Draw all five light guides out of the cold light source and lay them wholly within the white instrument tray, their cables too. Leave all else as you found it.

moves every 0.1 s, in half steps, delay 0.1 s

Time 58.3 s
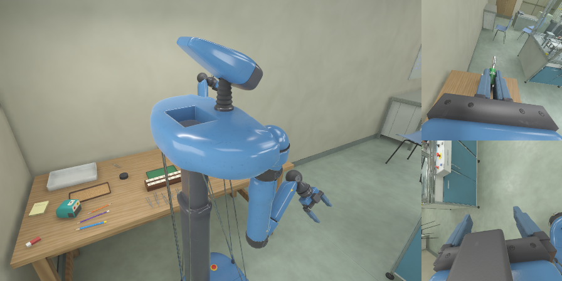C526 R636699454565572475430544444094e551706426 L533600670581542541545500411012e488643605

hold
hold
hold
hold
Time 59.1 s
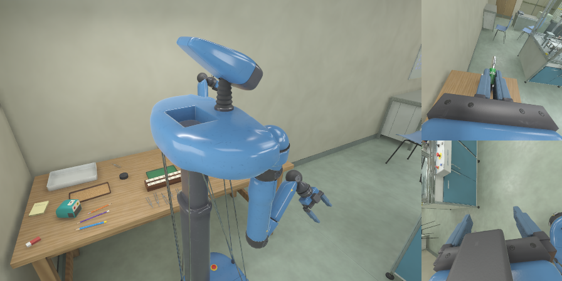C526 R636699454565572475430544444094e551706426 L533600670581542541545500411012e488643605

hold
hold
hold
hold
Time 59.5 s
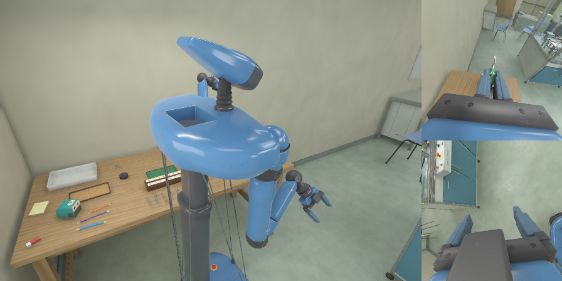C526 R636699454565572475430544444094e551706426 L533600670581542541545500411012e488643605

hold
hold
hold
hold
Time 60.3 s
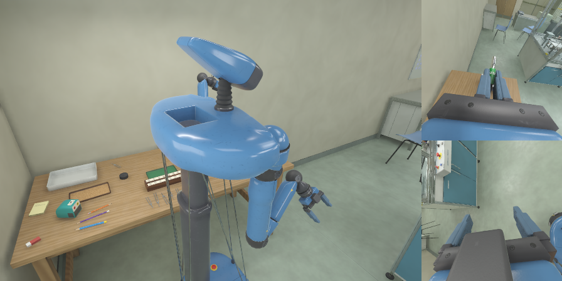C526 R636699454565572475430544444094e551706426 L533600670581542541545500411012e488643605

hold
hold
hold
hold
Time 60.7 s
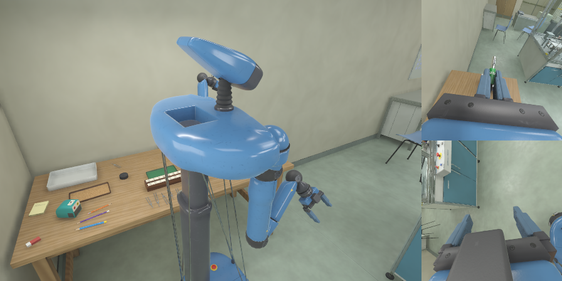C526 R636699454565572475430544444094e551706426 L533600670581542541545500411012e488643605

hold
hold
hold
hold
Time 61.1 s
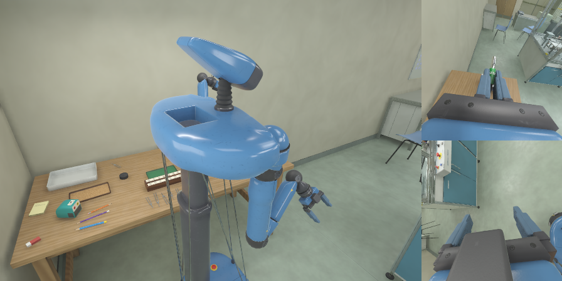C526 R636699454565572475430544444094e551706426 L533600670581542541545500411012e488643605

hold
B498501501
B495503505
B491506510
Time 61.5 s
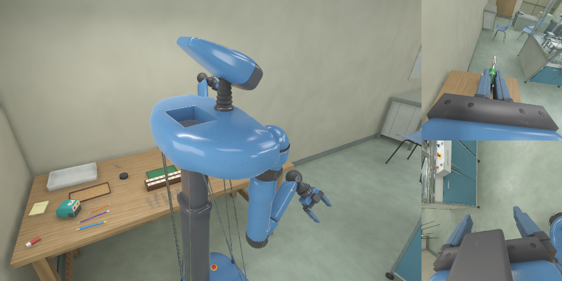C526 R636699454565572475430544444094e550706426 L532600670581542541545500411012e488643605

B487509514
R494496500 B483512517
B480514521
B477516525
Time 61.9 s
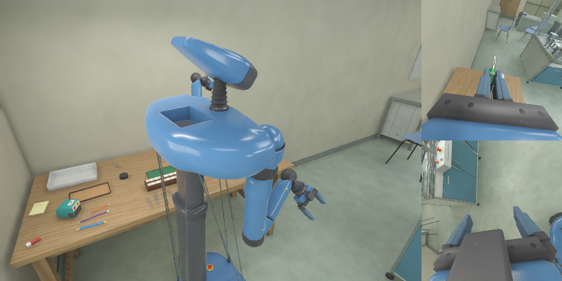C526 R630699459566572478432544442094e545706428 L518600671579542544549500413012e476643605

B474518528
B471520530
B468522533
B465523537
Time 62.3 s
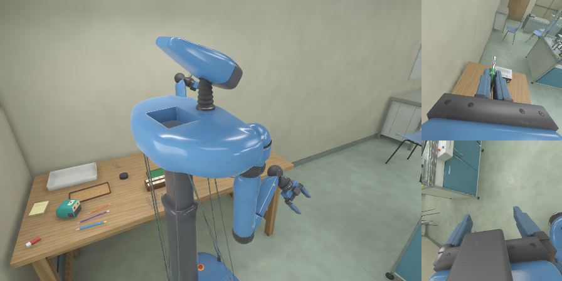C526 R616699470567572484437544436094e534706432 L487600672575542550556500417012e450643602

B463524539
B461526541
B459527543
B458528544
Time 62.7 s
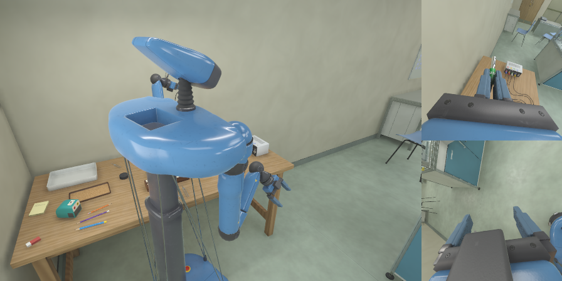C526 R594699483569572492445544429094e518706436 L442600669569542559565500424012e414643595

B457528545
B456529545
B456529546
B456529546
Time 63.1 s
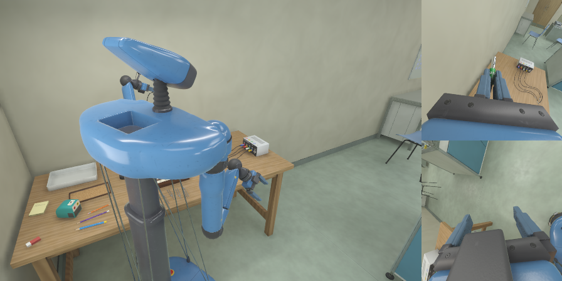C526 R564699497569572502457544421094e494706438 L385600656559542569576500435012e364643577

B456528546
B457528544
B459527543
B460527542
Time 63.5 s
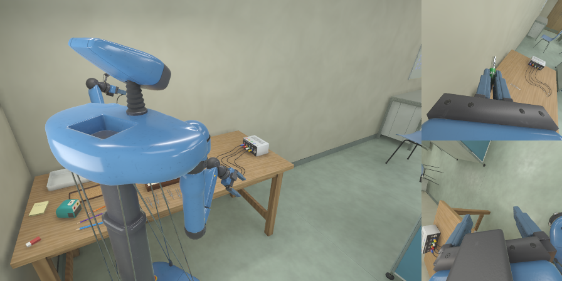C526 R540699504569572511467544417094e479706437 L342600640550542576583500445012e336643562

B461526541
B463525539
B466522536
B469521533
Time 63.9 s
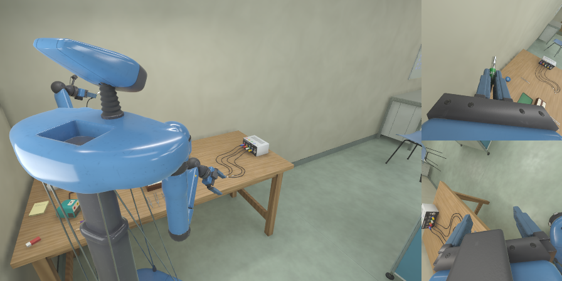C526 R513698508567572520478544413094e462706435 L300600618540542581590500456012e304643540

B471519530
B474518527
B478516524
B481513520
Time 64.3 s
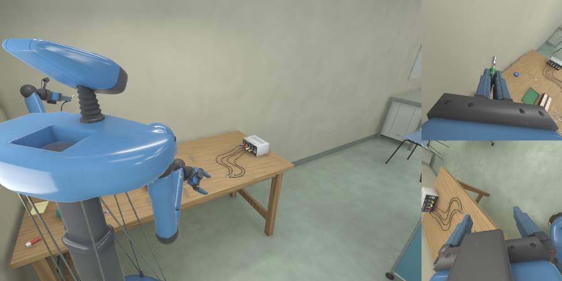C526 R492698508564572526487545411094e447706430 L268599596532542585594500465012e279643517

B484511517
B488508513
B492506509
B496503505
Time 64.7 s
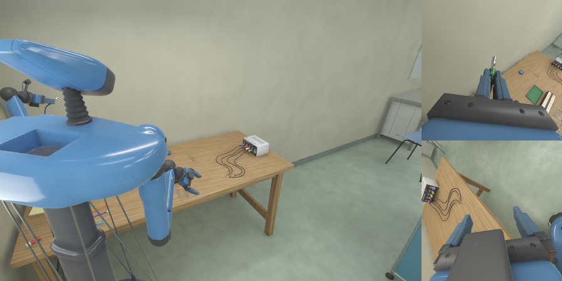C526 R482698508563572530491545411094e442706428 L254600585528542587595500470012e270643508

hold
hold
hold
hold
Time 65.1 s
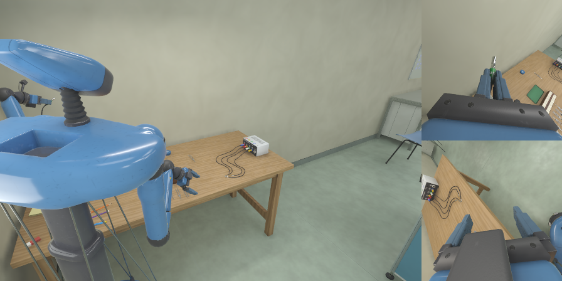C526 R481699508563572530492544411094e441706428 L253600584527542587596500470012e269643507

hold
hold
hold
hold
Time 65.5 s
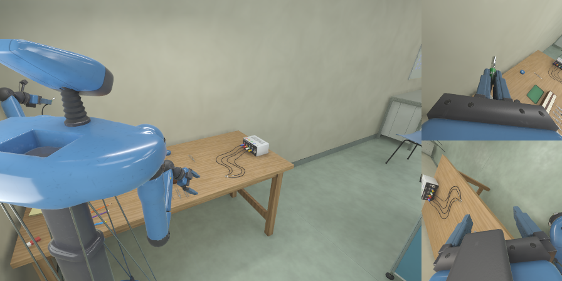C526 R481699508563572530492544411094e441706428 L253599584527542587596500470012e269643507

hold
hold
hold
hold
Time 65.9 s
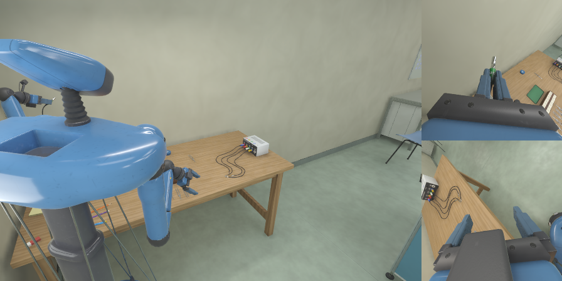C526 R481699508563572530491544411094e441706428 L253600584527542587596500470012e269643507

hold
hold
hold
hold
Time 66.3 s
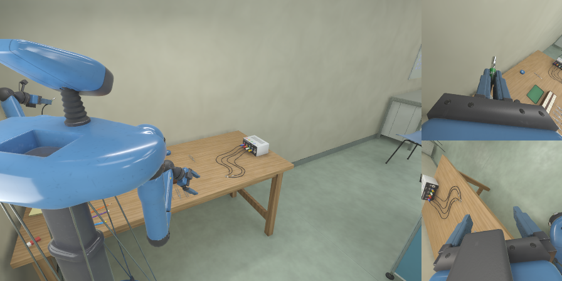C526 R481699508563572530491544411094e441706428 L253600584527542587596500470012e269643507

hold
hold
hold
hold
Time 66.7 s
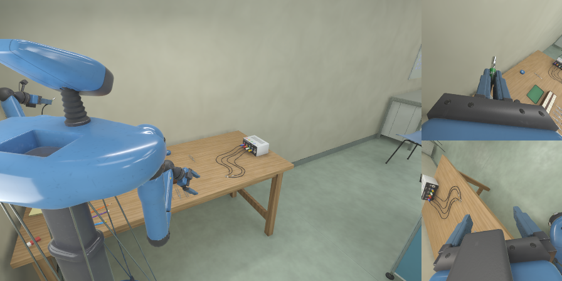C526 R481699508563572530491544411094e441706428 L253600584527542587596500470012e269643507

hold
hold
hold
hold
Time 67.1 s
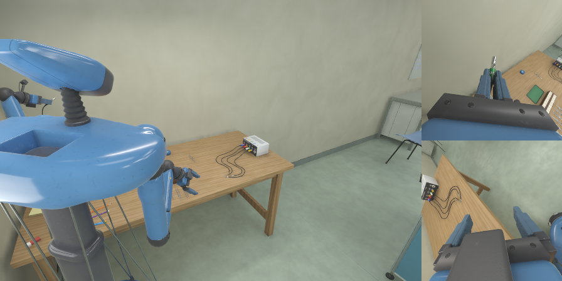C526 R481699508563572530491544411094e441706428 L253600584527542587596500470012e269643507

hold
hold
hold
hold
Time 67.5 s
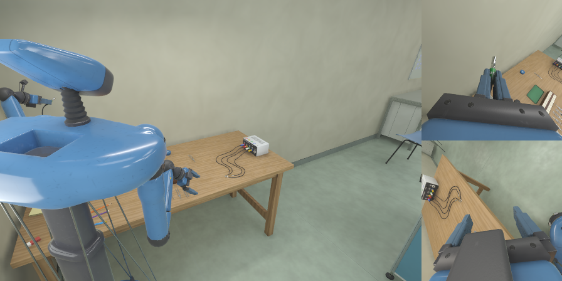C526 R481699508563572530491544411094e441706428 L253600584527542587596500470012e269643507

hold
hold
hold
hold
